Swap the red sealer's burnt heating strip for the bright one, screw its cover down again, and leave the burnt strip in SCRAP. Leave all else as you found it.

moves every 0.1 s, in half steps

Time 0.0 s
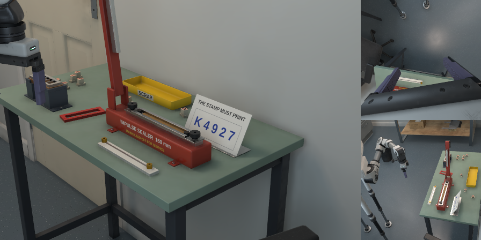C524 R414605505499600500409499541110e326564497

hold
B504498500
B514493500
B529485500
B542479500
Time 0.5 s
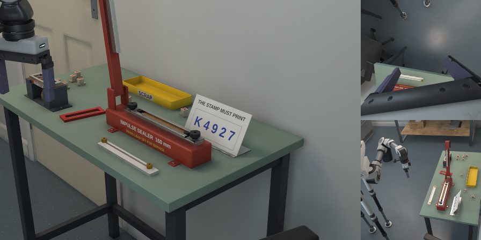C524 R418605508499600500409499541110e331564501

B551474500
B554473500
B553473500
B547476500
B537481500
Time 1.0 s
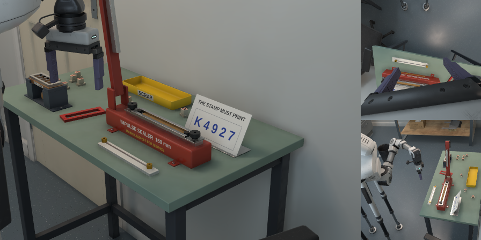C524 R443605528499600500409499541110e353564519

B523488500
hold
hold
hold
hold
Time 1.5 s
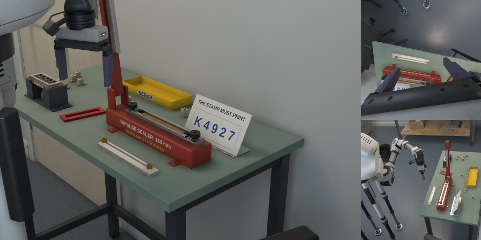C524 R446605530499600500409499541110e358564523

hold
hold
R540508499500486500500
R581516499500470500500e574492548
R605522498500462500500e600506567
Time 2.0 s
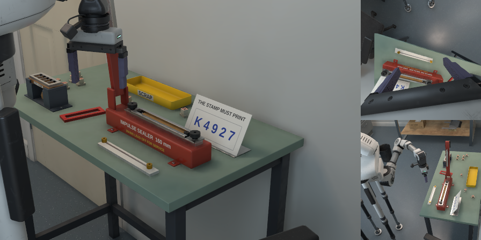C524 R456607531499600500404499529110e365562527

R603522498498462499500e602516564
R601520497500462500500e603516555
R604520497501462498500e603516546
R605522498501462498500
R603520498499462497500e600508525
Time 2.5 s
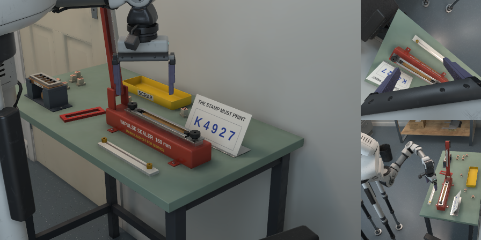C524 R482612531499600500400499495110e391565540

R603518498501462498500e601518523
R603522498501460498460e601516516
R600530499500458500460
R590542500500456500460
R563566502501458498460
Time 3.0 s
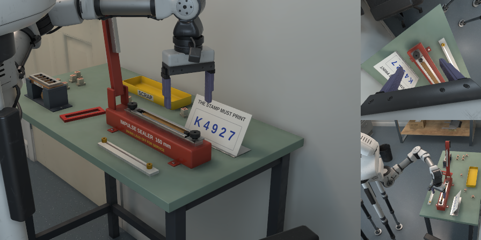C524 R507620530499600500408499460084e417567544

R532582501501462498460
R509560501499476497460
hold
hold
R500500500
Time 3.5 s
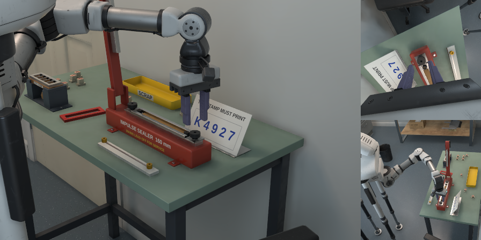C524 R509630530500600500415500448037e420571545

hold
hold
hold
R499516497
R498534496502498501500
R498540496
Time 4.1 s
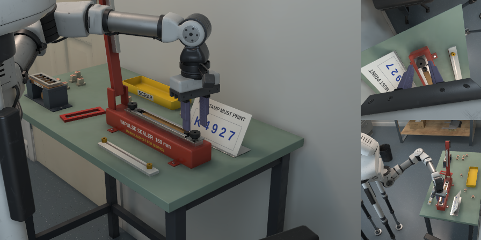C524 R509635530500600500415500447037e420572545

R500532500
R500520500
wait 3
R500498500500500500479
hold
R500500500
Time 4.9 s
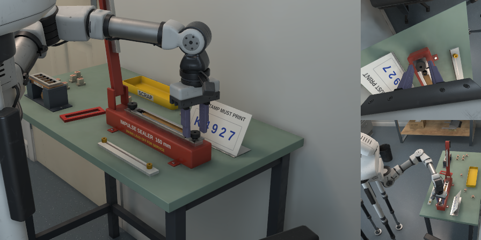C524 R509638530500600501415500447037e420574546

hold
hold
hold
hold
hold
R500500500500480500500
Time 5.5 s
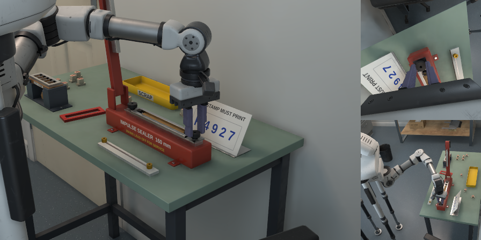C524 R509638530500600501415500447024e420574546

R500500500500442500500
R500500500499412502500
R500500500497400501500e500500500
R500500500498420499512e501510503
R500500500498458499500
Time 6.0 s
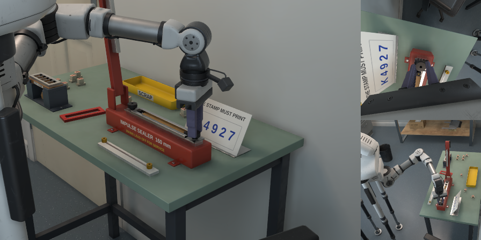C524 R509638530500600501464501407024e420573545

hold
hold
R500496500499500502500
R500486500500500504500
R501484503497500512500
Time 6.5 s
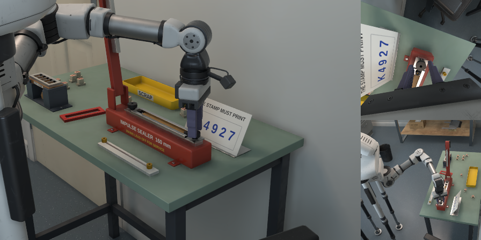C524 R509637530499600500469499405036e421572545

R500490507493500522500
R498500511492498528500
R498502511493498531500
R499504509494498525500
R500508504
